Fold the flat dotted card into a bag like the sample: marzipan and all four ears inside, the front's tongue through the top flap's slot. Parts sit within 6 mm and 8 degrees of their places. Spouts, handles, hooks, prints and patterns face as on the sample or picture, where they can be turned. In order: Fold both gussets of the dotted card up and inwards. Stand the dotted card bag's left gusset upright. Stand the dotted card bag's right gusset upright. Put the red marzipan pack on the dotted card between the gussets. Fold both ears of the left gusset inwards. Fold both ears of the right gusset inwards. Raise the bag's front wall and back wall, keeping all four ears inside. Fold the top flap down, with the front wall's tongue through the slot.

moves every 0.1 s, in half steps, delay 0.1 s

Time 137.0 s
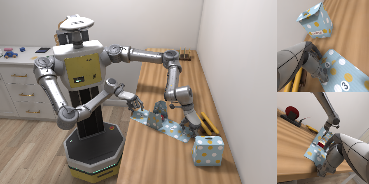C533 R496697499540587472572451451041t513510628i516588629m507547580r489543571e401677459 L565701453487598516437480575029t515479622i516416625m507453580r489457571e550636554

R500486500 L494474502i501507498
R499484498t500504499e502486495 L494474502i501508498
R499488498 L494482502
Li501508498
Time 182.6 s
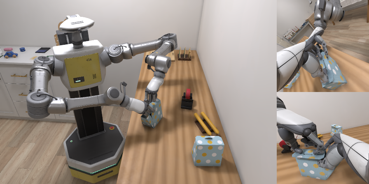C533 R512676473547574548579489439022t515526634i517578635m507549568r489547560e382639439 L515671485498600497550503586026t515479622i517420623m507453580r489457571e552620592

Rt494512497
Rt497507499i501493499 Lt500500499
Rt500501500i500499500
Rt500499500i500501500 Lt500499500
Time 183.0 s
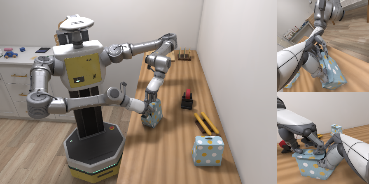C533 R512676473547574548579489439022t514525634i518579636m507549568r489547560e382639439 L515671485498600497550503586027t515479622i517420623m507453580r489457571e552620592

hold
Rt500499500i500501500
Rt500499500i500501500 L496498501t500499500
Rt500499500i500501500 Lt500499500
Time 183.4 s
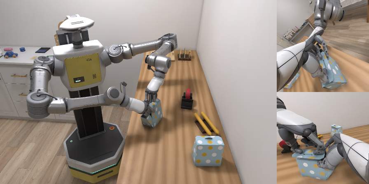C533 R512676473547574548579489439025t514524634i518580636m507549568r489547560e382639439 L515671485498600497550503586026t515479622i517420623m507453580r489457571e552620592

Lt500499500
Ri500499500 Lt500499500
Ri500499500
Lt500499500
L496502501
hold
L495504504
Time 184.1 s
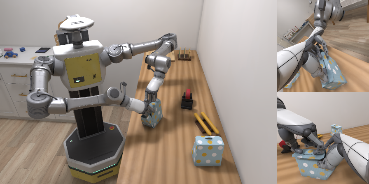C533 R512676473547574548578489439026t514523634i518580636m507549568r489547560e382639439 L515671485498600497550503586025t515478622i517420623m507453580r489457571e552620592

L495504504
L494506502
Rt500500499 L494506502
L496504501t500500501
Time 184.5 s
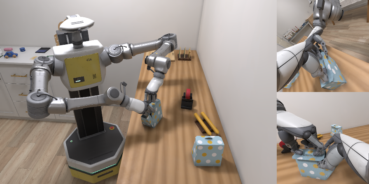C533 R512676473547574548578489439026t514522634i518580636m507549568r489547560e382639439 L515673485498600497550503586025t515478622i517420623m507453580r489457571e552621592

L496504501
L496506501
Rt500501500
R498498501 L498498501
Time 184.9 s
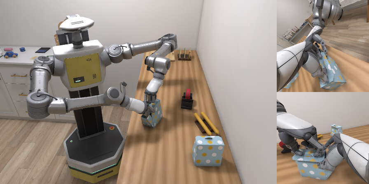C533 R512676473548574548578489439027t514521633i518580636m507549568r489547560e382639439 L514673485499600497550503586025t515478622i517420623m507453580r489457571e552621592

Rt500502501
hold
Rt500503500
hold
hold
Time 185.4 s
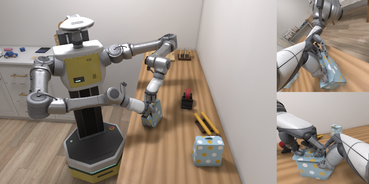C533 R512676473548574548579489439027t514522634i517581636m507549568r489547560e382639439 L515673485498600497550503586025t515478623i517420623m507453580r489457571e552621592

Ri500500499
Rt500497500i500504500m500499503r500499503 Lt500501500
Rt498491500i499509500m500499507r500498506
Rt498487500i499510500m500498508r500497507
Rm500500507r500498507 L496498501
Rt499496500m500500505
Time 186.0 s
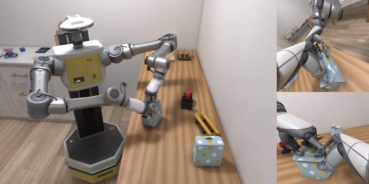C533 R512676473548574548578489439038t513514634i517589636m507547574r489544566e382639439 L515673485498600497550503586025t515478622i517420623m507453580r489457571e552621592

Rr500500503
Rm500500502
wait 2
Lt500501500
R494496496
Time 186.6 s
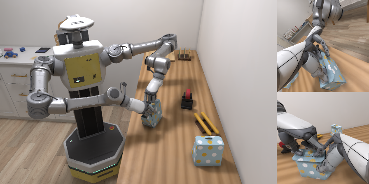C533 R512676473547574548578489439044t512510634i517592635m507547580r489543571e382639439 L514673485498600497550503586025t515478622i517420623m507453580r489457571e552621592

R489494487
R481492477
R476490469
R468488461502498499500
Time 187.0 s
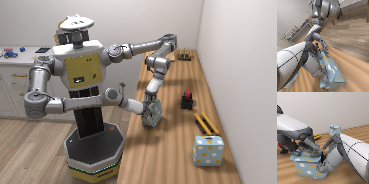C533 R509675469548574548578489439044t512510634i517592635m507547580r489543571e380638438 L514673485498600497550503586026t515478622i517420623m507453580r489457571e552621592

R461488457504494499500
R449492455508486497500
R443494455512480493500e456426495
R450494463512482493500e471416502
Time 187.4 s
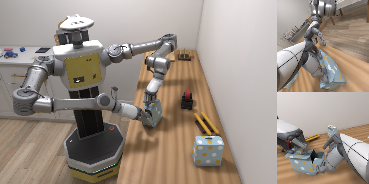C533 R499674459545569557584490446044t512510634i517592635m507547580r489543571e368628435 L514673485498600497550503586026t515479622i517420623m507453580r489457571e552621592

R464494473507488495500
R481496488504494499500 Lt500499500
hold
R497500503
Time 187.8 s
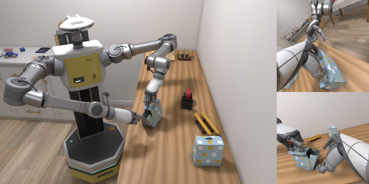C533 R494673455543566562586491450044t512510634i517592635m507547580r489543571e365619436 L514673485498600497550503586026t515478622i517420623m507453580r489457571e552621592

hold
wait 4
R497498503
hold
hold
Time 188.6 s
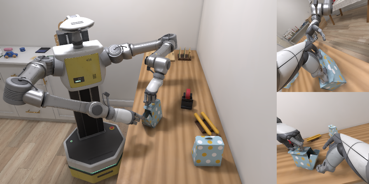C533 R494673456543566562586491450044t512510634i517592635m507547580r489543571e366618436 L514673485498600497550503586025t515478622i517420623m507453580r489457571e552621592

R496506506500498500500
R496516512
R496528518500496500500
R496536523500494500500
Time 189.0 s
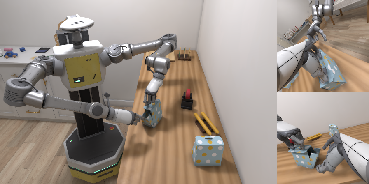C533 R494676457542566562587491451044t512510634i517592635m507547580r489543571e366619436 L514673485498600497550503586025t515478622i517420623m507453580r489457571e552621592

R502524527
R509508531499498498500
R513498534
R515492535
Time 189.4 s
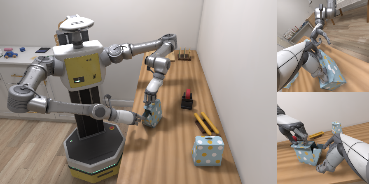C533 R496680464540566563588491454044t512510634i517592635m507547580r489543571e367629435 L514673485498600497550503586025t515478622i517420623m507453580r489457571e552621592

R514490533
R514492531
R512494526
R508496521
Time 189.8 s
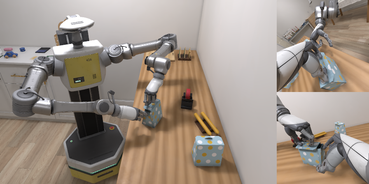C533 R499679470540566563588491454044t512510634i517592635m507547580r489543571e369633435 L514673485498600497550503586025t515478622i517420623m507453580r489457571e552621592

R506496515
R502496510
R500498504
hold
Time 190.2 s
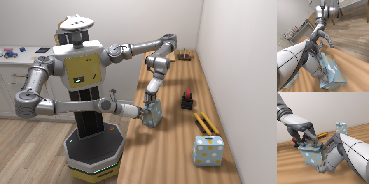C533 R500678472540566563588490454044t512510634i516592635m507547580r489543571e371636436 L514673485498600497550503586025t515478622i517420623m507453580r489457571e552621592

hold
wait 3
R496496500
Lt500501500
R498498501
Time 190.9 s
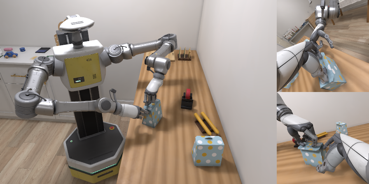C533 R500678472540566563588490454044t512510634i516592635m507547580r489543571e371636436 L514673485498600497550503586025t515478622i517420623m507453580r489457571e552621592

hold
hold
R493498494
R486496486
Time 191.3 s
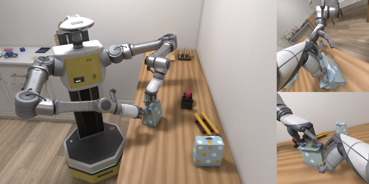C533 R501678472540566563588490454044t512510634i516592635m507547580r489543571e371636436 L514673485498600497550503586026t515478622i517420623m507453580r489457571e552621592

R475488473494506500500 L496490501t500499500
R466478466487512500500 L499478503
R462470465483518500500 L503462508500498500500
R463464469478520499500e461502493 L510450515498496501500t500503500i500498500
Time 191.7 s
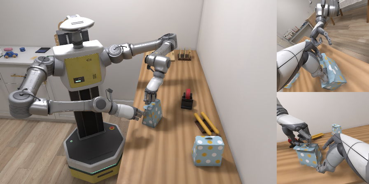C533 R495675465544570556585488449044t512510634i516592635m507547580r489543571e365635435 L515670486498600497550503587025t515478622i517420623m507453580r489457571e552620593

R464460471477522500500 L520452525494492502500t499504501i499497501
R464460473477524500500 L528460530492490503500t500502500i500499500
R464462473477524500500 L531466533492490503500t499504503i500496503
R467464474477522500500 L531470531492490503500t500502501i500498501
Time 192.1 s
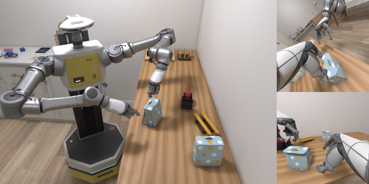C533 R487667456553579532574476437044t512510634i516592635m507547580r489543571e355635434 L521660492497600492544509590030t514481623i516417624m507453580r489457571e548612604

R473472478483516500500 L529472532494490502500t499505504i500496504
R481480488489510500500 L530472534494490502500t500502501i500499501
R490490495494506500500 L531472533493490505500t499504503i500496504
L529472532493490505500t499505504i500495505
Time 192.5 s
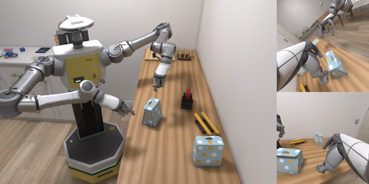C533 R483662452555581519568470433044t512510634i516592635m507547580r489543571e353633434 L528654498495599487537514592036t513485626i516413628m507453580r489457571e542606615

L522478524494492502500t499503504
L513486517498494501500
L505492509
L499496503500500500500t500501500
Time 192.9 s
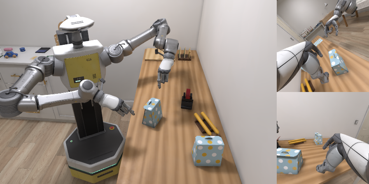C533 R483662453555581519568470433044t512510634i516592635m507547580r489543571e353633434 L531651502494599484532517593041t513488630i516409632m507453580r489457571e539603620

hold
hold
hold
hold
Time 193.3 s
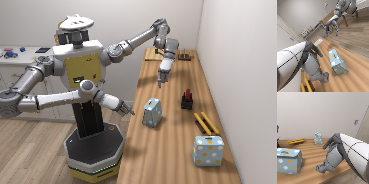C533 R484663452555581519568470433044t512510634i516592635m507547580r489543571e353633434 L531651502494599484532517593042t512489630i516409632m507453580r489457571e538602620

hold
hold
hold
hold
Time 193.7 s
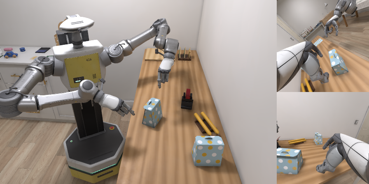C533 R483663452555581519568470433044t512510634i516592635m507547580r489543571e353633434 L531651502494599484532517593042t512489630i516409632m507453580r489457571e539602620

done
